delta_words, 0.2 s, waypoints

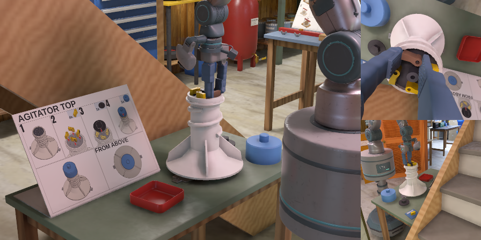R 89 512 1684, 0 100 0, -70 0 -71, 33. Base. Camera 778, 0 34 94, 100 0 0

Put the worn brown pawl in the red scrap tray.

R up 8 tipaway 0 close 5 B500500500
